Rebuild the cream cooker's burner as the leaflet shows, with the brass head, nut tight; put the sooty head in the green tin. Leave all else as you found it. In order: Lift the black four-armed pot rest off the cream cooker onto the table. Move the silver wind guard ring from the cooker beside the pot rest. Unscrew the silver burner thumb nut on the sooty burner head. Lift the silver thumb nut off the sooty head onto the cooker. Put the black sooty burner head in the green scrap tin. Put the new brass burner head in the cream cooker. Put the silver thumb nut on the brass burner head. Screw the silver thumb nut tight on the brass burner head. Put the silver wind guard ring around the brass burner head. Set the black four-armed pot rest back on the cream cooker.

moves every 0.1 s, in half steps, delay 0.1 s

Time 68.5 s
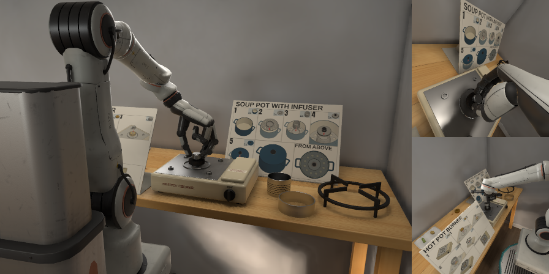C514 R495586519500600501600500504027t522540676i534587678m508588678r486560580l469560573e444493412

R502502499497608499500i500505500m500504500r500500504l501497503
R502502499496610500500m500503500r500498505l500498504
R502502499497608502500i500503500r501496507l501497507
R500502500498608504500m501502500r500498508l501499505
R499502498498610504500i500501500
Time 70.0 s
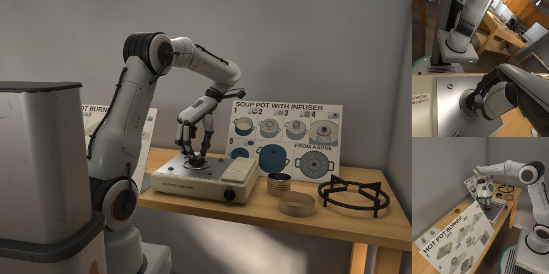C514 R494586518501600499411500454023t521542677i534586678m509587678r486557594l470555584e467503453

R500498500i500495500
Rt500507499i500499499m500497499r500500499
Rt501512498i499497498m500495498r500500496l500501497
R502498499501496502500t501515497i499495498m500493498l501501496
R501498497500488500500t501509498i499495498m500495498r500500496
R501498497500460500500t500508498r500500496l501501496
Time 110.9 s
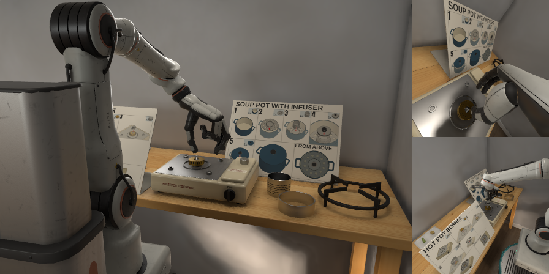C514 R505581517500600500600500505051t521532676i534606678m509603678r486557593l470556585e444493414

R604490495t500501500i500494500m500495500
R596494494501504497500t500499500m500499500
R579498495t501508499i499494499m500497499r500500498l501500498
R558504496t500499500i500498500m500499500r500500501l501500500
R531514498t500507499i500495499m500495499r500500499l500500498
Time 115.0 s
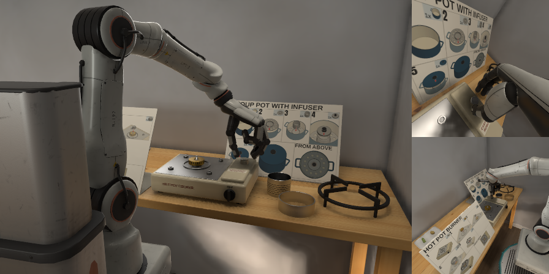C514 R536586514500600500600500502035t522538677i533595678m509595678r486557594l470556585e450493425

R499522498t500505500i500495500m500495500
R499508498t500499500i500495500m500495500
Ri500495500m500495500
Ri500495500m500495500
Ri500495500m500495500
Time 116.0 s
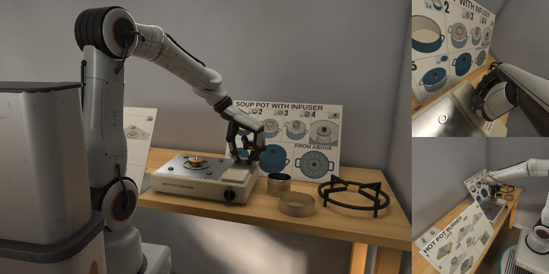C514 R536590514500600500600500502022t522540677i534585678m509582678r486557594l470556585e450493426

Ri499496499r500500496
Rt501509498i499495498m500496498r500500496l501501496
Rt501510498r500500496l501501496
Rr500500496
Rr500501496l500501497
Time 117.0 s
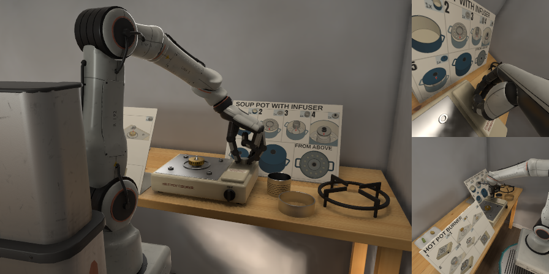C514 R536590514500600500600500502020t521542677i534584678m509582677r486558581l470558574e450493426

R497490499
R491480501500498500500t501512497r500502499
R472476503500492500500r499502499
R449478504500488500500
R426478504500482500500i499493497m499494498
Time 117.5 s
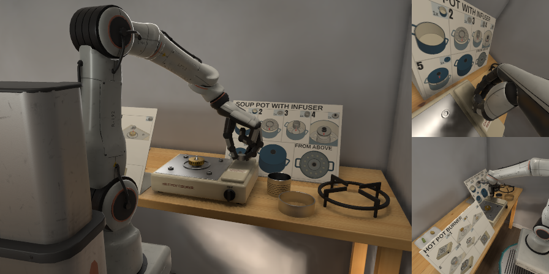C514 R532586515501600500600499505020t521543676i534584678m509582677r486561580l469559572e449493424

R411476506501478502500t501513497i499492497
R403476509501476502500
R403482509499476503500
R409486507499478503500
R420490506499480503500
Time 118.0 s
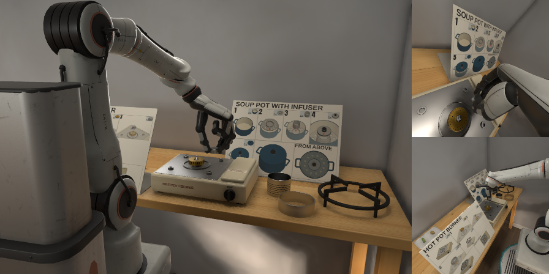C514 R508581517502600500597499525019t521542677i534584678m509582678r485561579l469559572e442493411

R436494505499484503500
R454500504500490504500
R476512503500494504500
R493522500
R500516500
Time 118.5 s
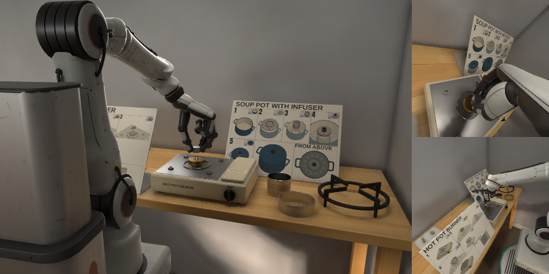C514 R495581519501600500593499535019t521542677i534584678m509582678r485561579l469559572e442494404

hold
hold
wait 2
R499502498
R501504497
R501506497
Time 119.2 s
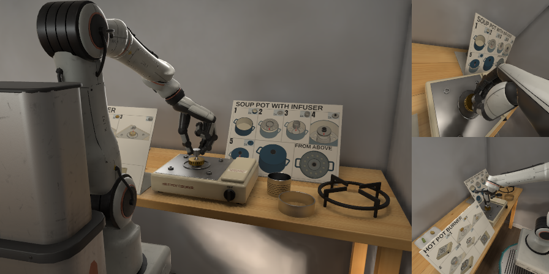C514 R495583519500600500593500536019t521542677i534584678m509582678r485561579l469559572e442494405

R501506497
R500508500
R500508500
R500506500
R500504500
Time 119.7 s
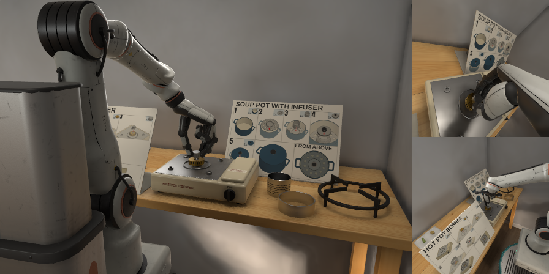C514 R495585519500600500594500535019t521542677i534584678m509582678r485561579l469559572e442493405

hold
R500502500
R500498500
hold
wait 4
R500498500500506500500
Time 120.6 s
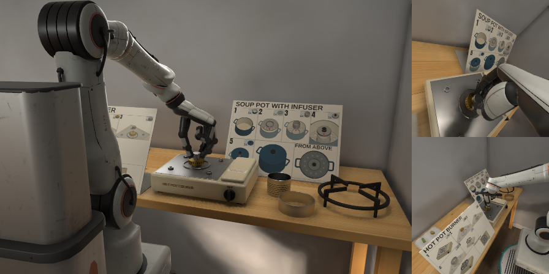C514 R495586519500600500593500536019t521542677i534584678m509582678r485561579l469559572e442493405

R500498500500518500500
R499500498500552500500
R499500498498586501500t503513497i498493498m500495498
R500500500498602501500
R500500500498608501500
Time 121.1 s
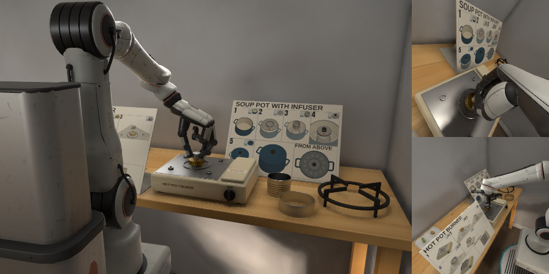C514 R495586518500600501600500499019t521542677i534584678m509582678r485561579l469559572e445493415

R500500500497608502500
R500500500497610502500
R502500499497610502500
R502500499497610502500
R502500499498610504500
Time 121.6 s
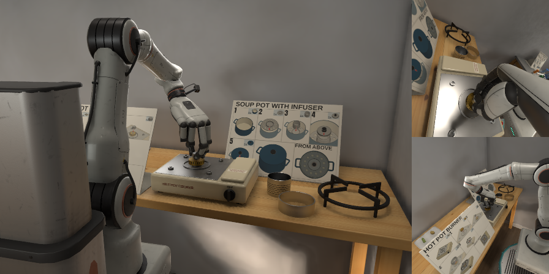C514 R494586518501600501552501414020t521542677i534584678m509582678r485561579l469559572e451497445

R502498499499610503500
R502498499499610503500
R503498498499606503500
R503496498501602502500
R503496498501596502500
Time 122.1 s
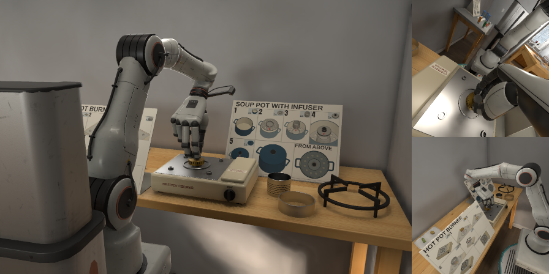C514 R494586518501600499454500411019t521542677i534584678m509582678r485561579l469559572e463504458

R502496496502580503500t502506499i499496499m500497499
R502496496504558502500t500499500i500499500m500499500
R502496496503532501500i500501500m500501500
R502496496503506501500t500498500i500502500m500501500
R502498496503474501500t501498500i500502500m500502500
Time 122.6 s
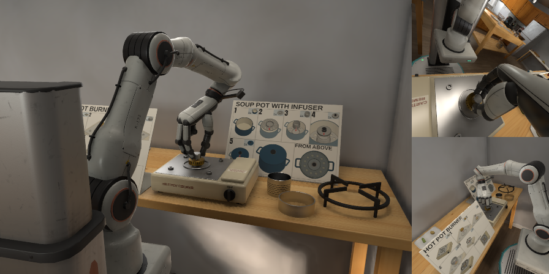C514 R494586519500600499410500456022t520541677i534585679m509584679r485561579l469559572e467503453

R502498496502438499500t501497500i500503500m500502500
R501500497500416500500t501496500i500508500m500510499r500498505l501498504
R501502497499404498500t501498500m500511499l500498504
R501502497499396498500t500501500m500508499r501498509l500498508
R499502498497392499500t500502500m500501500r501498507l500498506
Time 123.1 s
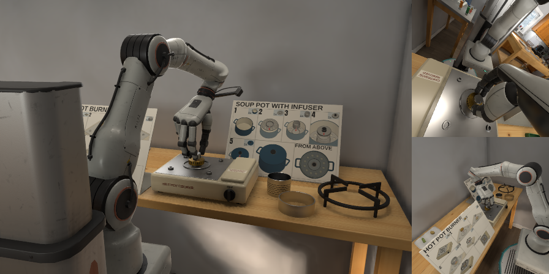C514 R495586518500600501449501414036t521537677i534593678m509594678r486559583l469557575e463504457

R499502498496386498500m500498500r500500505l501500504
R502500499498384497500r499500503l501500502
R501498497501382497500r499500503l501500502
R499498498501384497500l500500502
R497498499501384497500t500502500i500497500m500499500r500499502l501499502
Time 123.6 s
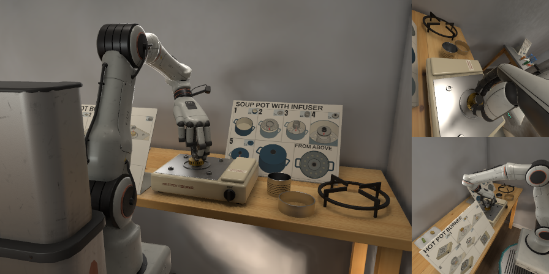C514 R495586518499600500550501413035t521538677i534594679m509594678r486558592l469556582e452498447

R500498500501386497500t500506500i500493500m500495500
R499496498502390499500
R496496498502410499500t500501499i500493499m500495500
R498496497503438498500t500500499i500493499m500495500
R501498497503464498500i500494500m500495500
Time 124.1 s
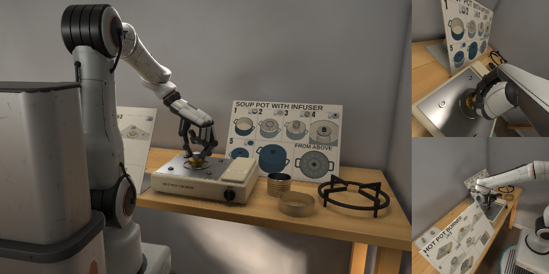C514 R495586519499600499600501496025t522542677i534587678m509589678r486557594l470555584e445493418

Ri499500500m500495500
R499500498m500495500
Rm500499500
Rt500504499i500494499m500499499r500500499
R499500498500502500500t500508499i500492499m500497498r500500496l500501497
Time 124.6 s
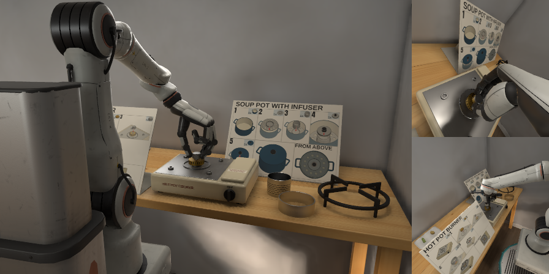C514 R495586519501600500599500512023t522541676i533586678m509584679r486557594l470555584e444493412

R499500498500508500500t500509498i499492498m500496498l501501496
R499500498501534502500m500496498r500500496
R501500497501572502500r500500496l501501496
R502500499498600501500t501509498i498492498m500495498r500501496
R502500499497612502500t501511497r500501496l500501497
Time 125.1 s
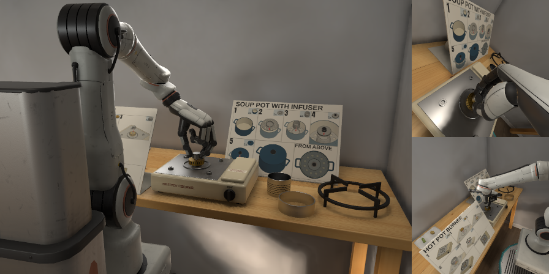C514 R495586519500600501599500485020t521543676i534584678m509583677r486557588l470556580e445493420

R502500499497614502500r500501496l500501497
R501500497497616502500t502512497r500501496l500501497
R501500497497616502500r500501496l500501497
R502498499499616503500i499493497l500501497
R502498499499616503500r499502498l500501498
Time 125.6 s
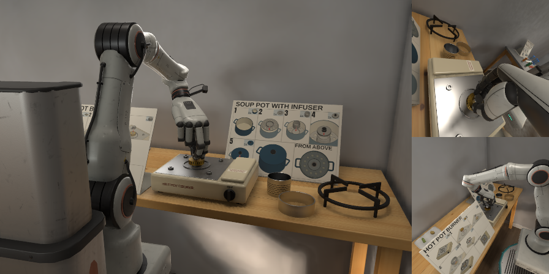C514 R495586518501600500533500406019t521542676i534583679m509583677r486558582l469558574e453499450

R502498499499616503500
R502496499502612503500
R502496499502604503500r500502499
R502494499502594503500t502510498i498494498r500501499
R501494497503574501500t501504499i499497499m500498499
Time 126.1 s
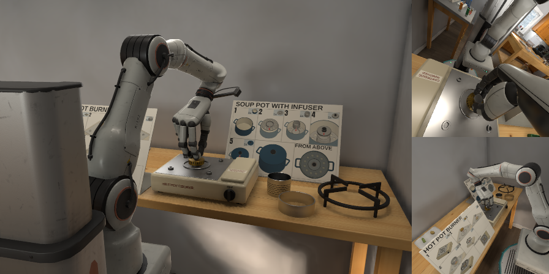C514 R494586518501600499434500425019t521543676i534583678m509583678r485560580l469559572e465505457

R502494496503550501500t500499500i501500500m500501500r500499500
Rt500499500i500501500
R502496499505496501500t500499500i500502500m500502500
R501496497504462500500t500498500i499503500m500502500
R501498497502428499500t500495500i500505500m500504500r500500501l500500501
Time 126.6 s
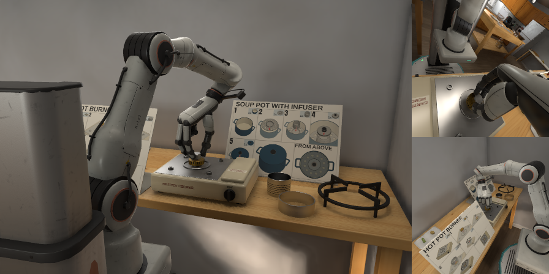C514 R494586518500600499411500454023t521541676i535585678m509586678r486560580l469559572e467503453

R502500499500408500500i500509500m500509499r500497504l500499502
R502502499499398498500t501498500r500498509l501497507
R499502498499394498500t501501500i499504500m500504500r500499506l501498504
R499500498498390497500t500502500r500500504l501498507
R502500499498386497500r500500503l501499506
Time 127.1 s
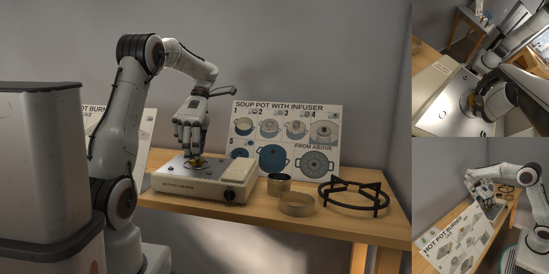C514 R495586518499600502475501403036t521537676i534594678m509595677r486558587l469557578e460503456

R502500499498382497500t500501500
R500498500498382497500r500500503
R500496500501382497500r500500503l500500501
R499498498502386499500t500503500i500496500m500497500r500500503
R499498498502388499500t500504500i500494500m500495500
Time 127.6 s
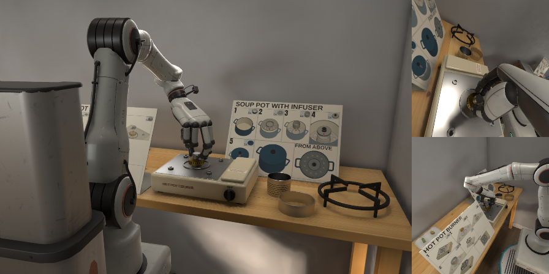C514 R495586519499600500574500433035t521539676i533594678m509595678r486557592l470556584e449496439

R497496499502394496500t500504500i500494500m500495500
R497496499503420498500t500500501i500494500m500495500
R499496498503448498500t500498500i500494500m500495500
R502498499503474498500t500498500i500494500m500495500
Rm500495500
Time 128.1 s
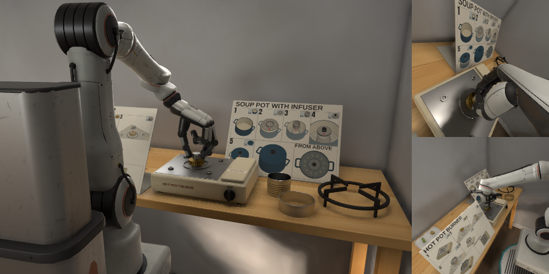C514 R495586519500600499600500509024t521541677i534585679m509587678r486557594l469556584e444493414

Ri500499499m500498500
Rt500506499i499496498m500499499r500500499
Rt501511498i499494498m499497498r500500496l501501497
R499500498500504500500t501512497i499493498m499495497l501501496
R499498498500514500500i499493498r500500496
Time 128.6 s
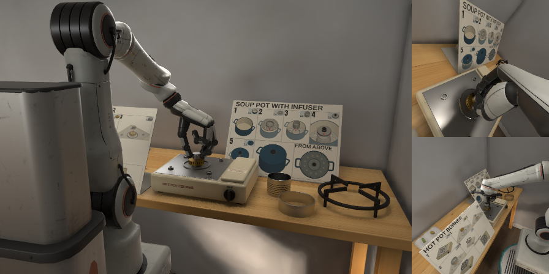C514 R495586519501600500599499512021t521542677i534583678m509584678r486558591l470556582e444493412

R499500498499548503500i499492498m500495498r500500496l501501497
R502500499499584503500t501511497i498491497m500494498r500500496l501501497
R502500499498606501500t501511497r500501496l501501497
R501500497497614499500t502512497r500501496l500501497
R499498498497616502500i498493498r500501496l500501497
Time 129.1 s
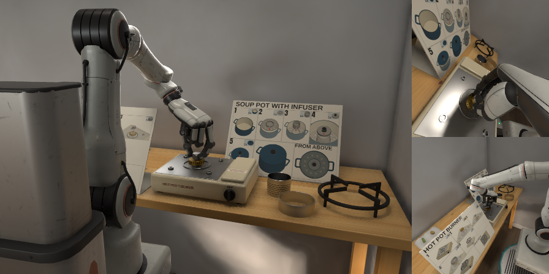C514 R495586518501600501585500448019t520542676i534582678m509583677r486558585l470558577e447493429

R500498500497618502500
R502498499499618503500r499501497l500501497
R502498499499616503500
R502498499499616503500
R502498499499616503500m500495498r500502498l500500499
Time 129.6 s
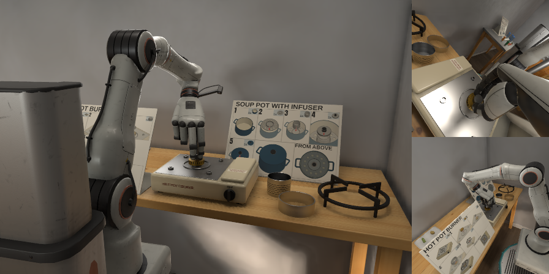C514 R494586518502600500492500400019t520543676i534582678m509584677r486559581l469559573e457502455

R502496499502608503500
R502496499502600503500
R501494497504588502500t502508498i499495498m500496498
R502494499504564502500t500502500i500499500m500499500r500499500
R502494499503540501500t500499500i500501500m500501500
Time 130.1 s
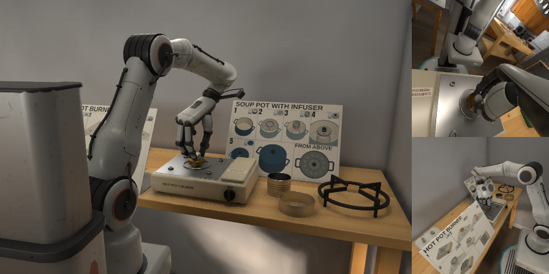C514 R494586518501600499416500446020t520543676i534582678m509584678r486561579l469559572e467504455

R501494497503514501500t500498500i500501500m500501500
R501496497504484500500t500498500i499502500m500501500
R502498496503446501500t500498500i500502500m500502500
R501500497502418499500t501495500i500508499m500508499r500499502l500499502
R500502500500402500500t501497500i500510499m500509499r500499505l500499505
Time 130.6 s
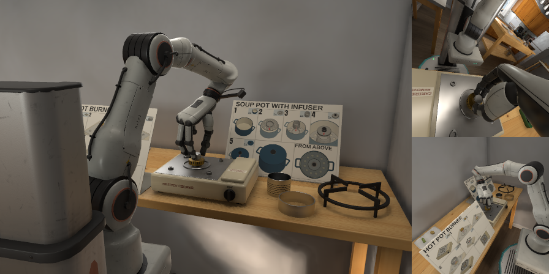C514 R494586518500600501424500435026t520540676i534586679m509588678r486560579l469559572e466504454

R500502500499396498500t501500500i500507500m500506500r500498510l502496506
R500502500498392497500t501502500l501498507
R501500497498388497500m500499500r500500505l500500504
R501500497498384497500m500499500r500500503l500501504
R500498500498384497500r500500503l501499504
